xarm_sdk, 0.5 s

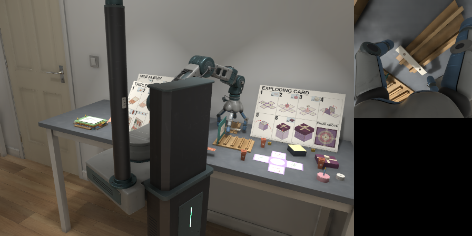R 48 -648 33, 0 0 -100, -91 -41 0, 126, tips 0 -72 158, 124 0 138, 0 73 157, -124 0 138. Base. Camera -678 553 557, 66 -68 -33, -71 -70 3
arm.set_servo_cartesian([48.4, -648.2, 33.4, -180.0, 0.1, -65.7])
arm.set_gripper_position(668)
arm.move_thumb(0.0, -72.3, 157.6)
arm.move_index(124.3, 0.0, 137.8)
arm.move_middle(0.0, 72.8, 157.5)
arm.move_ring(-124.3, 0.0, 137.8)
base.move(0.0, 0.0, 0.0)

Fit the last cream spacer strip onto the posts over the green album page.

arm.set_servo_cartesian([48.2, -648.0, 24.2, -180.0, 0.0, -65.7])
arm.set_gripper_position(656)
arm.move_thumb(0.0, -69.9, 157.6)
arm.move_index(124.2, 0.0, 137.9)
arm.move_middle(0.0, 69.8, 157.4)
